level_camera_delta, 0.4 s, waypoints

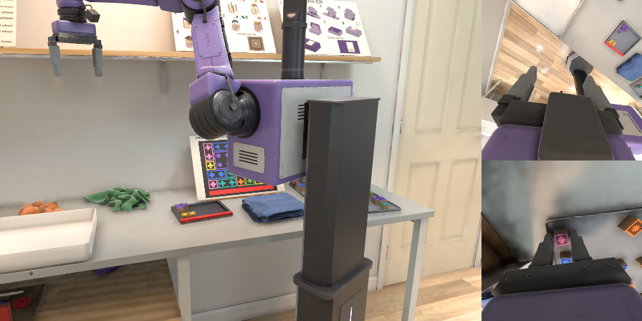R 278 497 1646, 0 100 0, 96 0 28, 35. L -429 -13 949, 0 100 0, 72 0 69, 94. Base. Camera 526, 0 23 97, 100 0 0

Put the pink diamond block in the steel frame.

R500500500500500500493 L500500500 B500500500
